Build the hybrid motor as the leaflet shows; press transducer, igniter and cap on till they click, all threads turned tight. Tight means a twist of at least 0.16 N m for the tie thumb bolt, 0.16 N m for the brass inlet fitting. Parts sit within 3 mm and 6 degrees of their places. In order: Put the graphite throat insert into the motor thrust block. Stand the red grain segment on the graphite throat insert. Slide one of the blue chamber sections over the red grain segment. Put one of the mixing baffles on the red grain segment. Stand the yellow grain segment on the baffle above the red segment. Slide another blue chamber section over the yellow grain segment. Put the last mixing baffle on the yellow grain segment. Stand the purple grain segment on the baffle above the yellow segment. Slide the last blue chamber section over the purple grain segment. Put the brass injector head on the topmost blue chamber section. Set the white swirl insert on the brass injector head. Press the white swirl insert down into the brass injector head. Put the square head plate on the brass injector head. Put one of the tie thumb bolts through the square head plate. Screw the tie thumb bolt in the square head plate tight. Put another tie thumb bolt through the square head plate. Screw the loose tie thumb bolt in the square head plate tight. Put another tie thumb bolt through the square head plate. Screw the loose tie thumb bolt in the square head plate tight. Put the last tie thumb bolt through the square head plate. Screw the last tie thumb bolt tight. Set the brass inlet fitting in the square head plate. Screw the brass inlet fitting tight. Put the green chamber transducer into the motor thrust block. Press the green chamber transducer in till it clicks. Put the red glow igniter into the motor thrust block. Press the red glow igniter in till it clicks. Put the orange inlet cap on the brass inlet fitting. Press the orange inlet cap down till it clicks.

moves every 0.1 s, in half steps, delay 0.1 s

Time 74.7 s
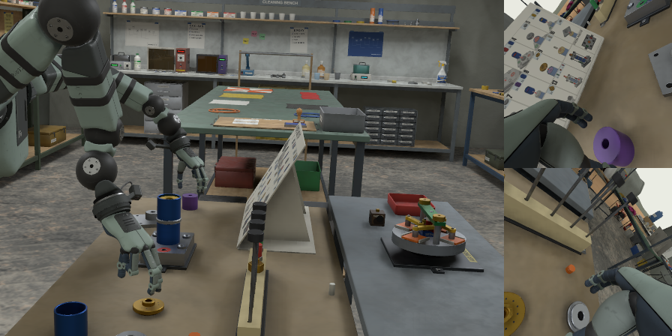C512 R452607488499600501576501435074t513496604i520583605m506583606r492534555e427496483 L456611679499600499417500555063t513498604i520423605m506423605r491466555e377526685

R499548433
R498540458
R497530478
R499514492
R500504497
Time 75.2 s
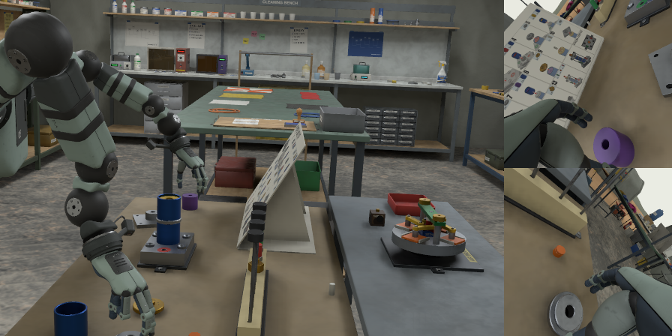C512 R452618475500600501576501435074t513496604i520583605m506583606r492534555e422507465 L456611679499600499417500555063t513498604i520423605m506423605r491466555e377526685

hold
hold
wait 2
R499498502
R498498503
hold
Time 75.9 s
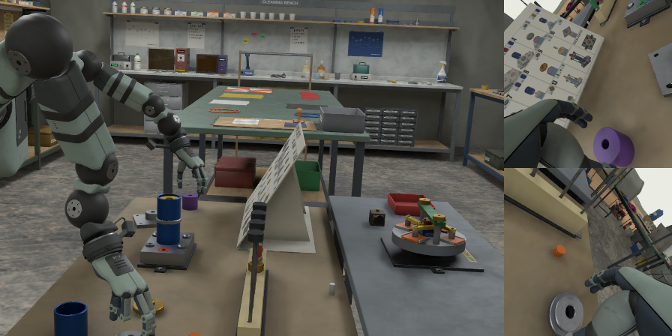C512 R452618475500600501576501435074t513496604i520583605m506583606r492534555e422508465 L456611679499600499417500555063t513498604i520423605m506423605r491466555e377526685

hold
hold
R498510499t500504500i500496500m500497500
R500520500t500505500i500495500m500496500
R500526500t500505500i500495500m500496500
R498526499t500505500i500495500m500496500
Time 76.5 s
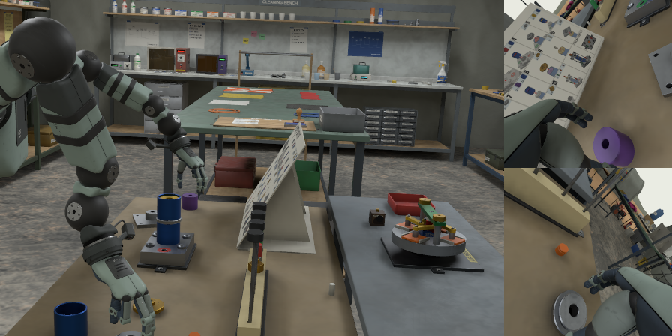C512 R452620476499600501576501435069t513499605i520579605m506581606r492534555e423509466 L456611679499600499417500555063t513498604i520423605m506423605r491466555e377526685

R497522500t500505500i500495500m500496500
R498516499t500505500i500495500m500495500
Rt500505500i500495500m500495500
Rt500504500i500495500m500495500
R497500500t500504500i499500500m500495500
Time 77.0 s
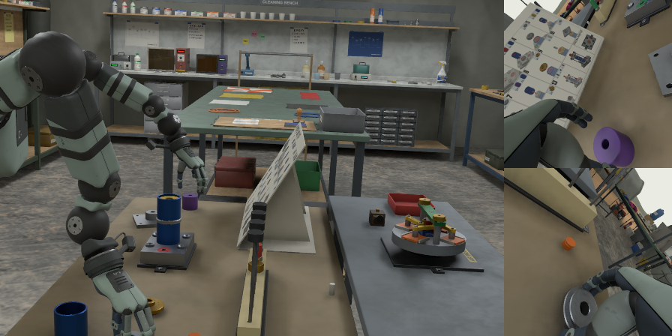C512 R452625475500600501576501435056t513506605i520573605m505575605r492534555e426514466 L456611679499600499417500555063t513498604i520423605m506423605r491466555e377526685

Rt500499500i500501500m500495500
Rt500505500i500497500m500498499
Rt500512500i500493500m500495499r500500498
Rt501518499i499491500m500493499
Rr500500498
Rt501516498i499491499m500492499r500500498
Rr500500498
Rr500500498
hold
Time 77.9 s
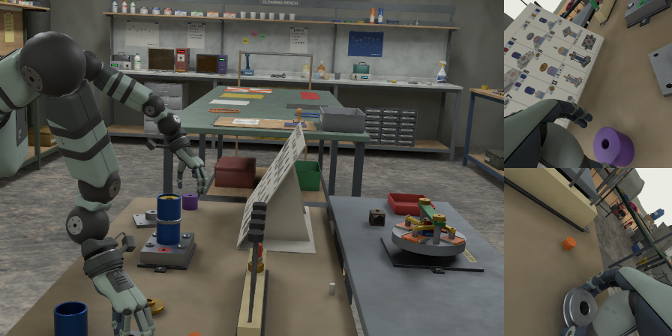C512 R452625476500600501576501435051t512508605i520571605m505572605r492534551e426514466 L456611679499600499417500555063t513498604i520423605m506423605r491466555e377526685

Rr500500498
R497496500500498500500
R497484500500484500500
R499470504500470500500r500501498e448478456
R498458519500462500500
R497454536501460498500
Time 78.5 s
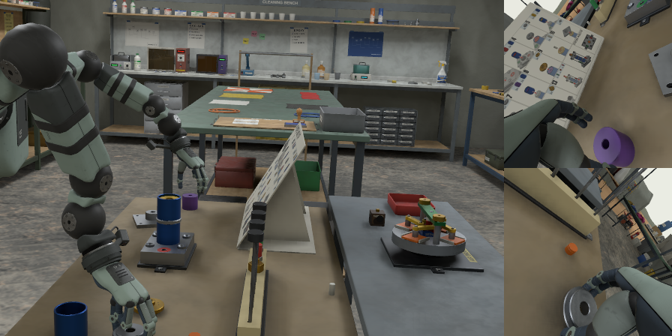C512 R452621477499600501584501446051t512508604i520571605m505572605r492535549e420511462 L456611679499600499417500555063t513498604i520423605m506423605r491466555e377526685

R499456550498462499500
R499460556498462499500r500501499
R501464557500462500500
R499466556500460500500
R496468556500460500500
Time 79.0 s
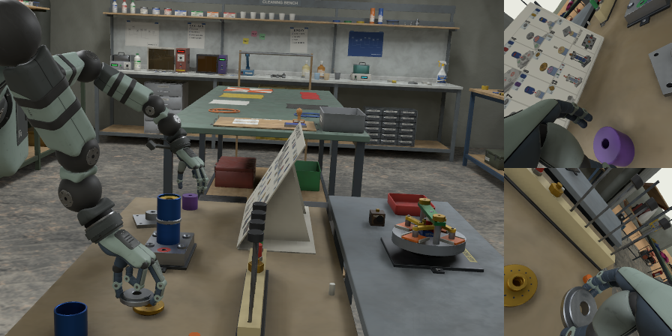C512 R452610491500600501598500479051t512508604i520571605m505572605r492536547e412503459 L456611679499600499417500555063t513498604i520423605m506423605r491466555e378526685

R497470559500462500500e490490500
R498470560500462500500e493492502
R498472560502462501500e498490506
R498472560502462501500
R500472561501462498500
